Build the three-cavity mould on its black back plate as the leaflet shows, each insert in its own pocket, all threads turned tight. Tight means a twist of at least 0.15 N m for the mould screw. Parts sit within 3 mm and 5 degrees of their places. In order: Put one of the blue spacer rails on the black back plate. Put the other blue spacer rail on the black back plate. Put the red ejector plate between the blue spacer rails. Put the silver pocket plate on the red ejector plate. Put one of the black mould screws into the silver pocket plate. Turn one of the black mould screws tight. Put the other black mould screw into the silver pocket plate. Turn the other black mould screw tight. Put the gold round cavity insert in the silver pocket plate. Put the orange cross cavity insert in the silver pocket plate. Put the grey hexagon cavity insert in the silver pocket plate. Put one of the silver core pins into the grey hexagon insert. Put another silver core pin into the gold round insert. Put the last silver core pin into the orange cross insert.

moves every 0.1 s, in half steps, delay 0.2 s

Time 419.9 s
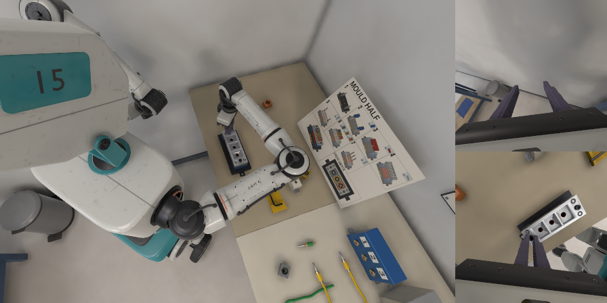C565 R505703368500600500450500413010e546640305 L406677377439569539568520570067e395584377

hold
R498500501
hold
hold
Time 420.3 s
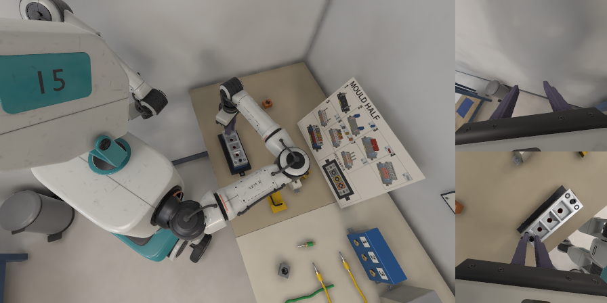C565 R505703368500600500444500417018e547640305 L407677377439569539568520570067e396584377

hold
R500500500500456500500
R500500500500414500500
R500500500500400500500
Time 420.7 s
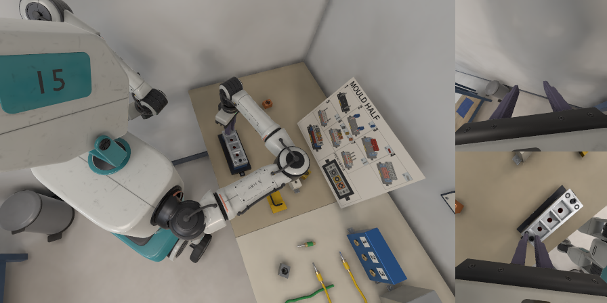C565 R505703368500600500465500406018e546640305 L407677377439569539568520570067e396584377

R500500500500400500500
R500500500500400500500e501494497
R500500500502400499500
R500500500502398499500
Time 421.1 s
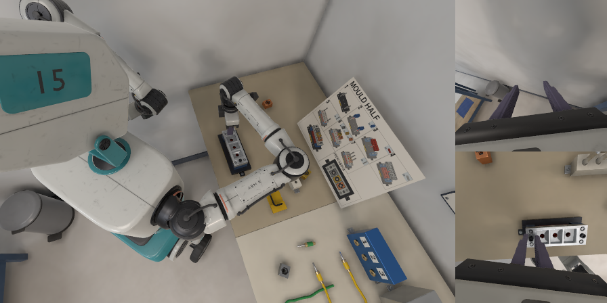C565 R505704368500600500539500408018e546640305 L407678377439569539568520570067e395584377

R500500500500398500500
R500500500500400500500
R500500500500400500500
R500502500500400500500
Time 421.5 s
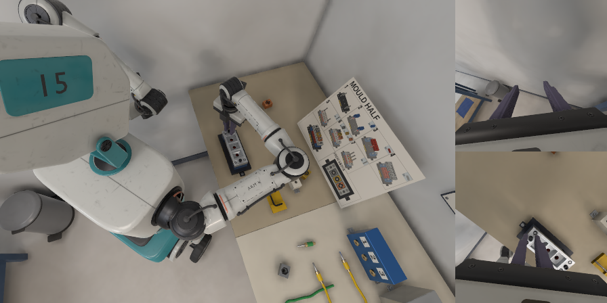C565 R505703368500600500592500462018e546641305 L407677377439569539568520570067e395584376

R500502500500400500500
R500500500502398499500
R498498501502398499500e500494500
R500500500500400500500
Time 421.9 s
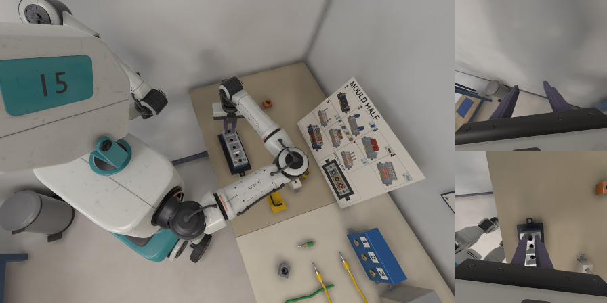C565 R505704368500600500593500537018e546642305 L407677377439569539568520570067e395584376

R500500500500400500500
R500502500500400500500
R500500500500400500500
R500500500500400500500
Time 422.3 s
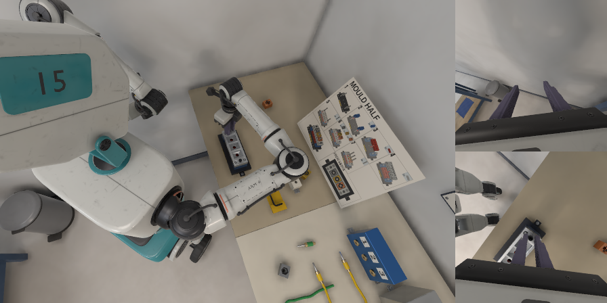C565 R505704368500600500550500587018e546642305 L407677377439569539568520570067e395584377

R500500500500400500500
R500500500500398500500
R500500500500398500500
R500500500499400498500
